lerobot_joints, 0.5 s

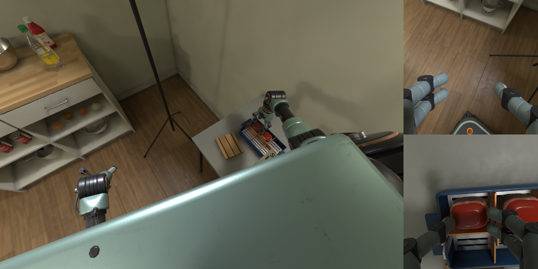R joints 16 30 53 -150 73 -33, 450 -509 74, 0 0 -100, -97 -24 0, 42, tips 0 -30 145, 12 29 147, -12 29 147. L joints -21 6 115 -13 -71 130, 400 327 169, 41 29 -87, 58 -82 0, 59, tips 0 39 145, 12 -37 147, -12 -38 147. Torso joints 935. Base. Camera 113 -23 877, 43 -16 -89, -35 -94 0
{"right_j1.pos": 15.6, "right_j2.pos": 30.2, "right_j3.pos": 52.6, "right_j4.pos": -149.8, "right_j5.pos": 72.8, "right_j6.pos": -32.5, "right_grip.pos": 33, "right_thumb_x.pos": 0.0, "right_thumb_y.pos": -29.8, "right_thumb_z.pos": 145.4, "right_index_x.pos": 11.5, "right_index_y.pos": 29.2, "right_index_z.pos": 146.7, "right_middle_x.pos": -11.5, "right_middle_y.pos": 29.0, "right_middle_z.pos": 146.5, "left_j1.pos": -20.5, "left_j2.pos": 6.1, "left_j3.pos": 115.5, "left_j4.pos": -13.2, "left_j5.pos": -71.4, "left_j6.pos": 130.1, "left_grip.pos": 47, "left_thumb_x.pos": 0.0, "left_thumb_y.pos": 39.0, "left_thumb_z.pos": 145.4, "left_index_x.pos": 11.5, "left_index_y.pos": -37.4, "left_index_z.pos": 146.9, "left_middle_x.pos": -11.5, "left_middle_y.pos": -37.7, "left_middle_z.pos": 146.5, "t1.pos": 935.0, "forward.pos": 0.0, "left.pos": 0.0, "turn_left.pos": 0.0}

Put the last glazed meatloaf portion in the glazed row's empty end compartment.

{"right_j1.pos": 13.9, "right_j2.pos": 31.8, "right_j3.pos": 58.1, "right_j4.pos": -148.5, "right_j5.pos": 76.4, "right_j6.pos": -30.5, "right_grip.pos": 34, "right_thumb_x.pos": 0.0, "right_thumb_y.pos": -30.1, "right_thumb_z.pos": 145.5, "right_index_x.pos": 11.5, "right_index_y.pos": 30.0, "right_index_z.pos": 146.8, "right_middle_x.pos": -11.5, "right_middle_y.pos": 29.9, "right_middle_z.pos": 146.7, "left_j1.pos": -20.5, "left_j2.pos": 6.1, "left_j3.pos": 115.5, "left_j4.pos": -13.2, "left_j5.pos": -71.4, "left_j6.pos": 130.1, "left_grip.pos": 47, "left_thumb_x.pos": 0.0, "left_thumb_y.pos": 39.5, "left_thumb_z.pos": 145.5, "left_index_x.pos": 11.5, "left_index_y.pos": -37.1, "left_index_z.pos": 146.4, "left_middle_x.pos": -11.5, "left_middle_y.pos": -37.4, "left_middle_z.pos": 146.3, "t1.pos": 935.1, "forward.pos": 0.1, "left.pos": 0.0, "turn_left.pos": 0.0}
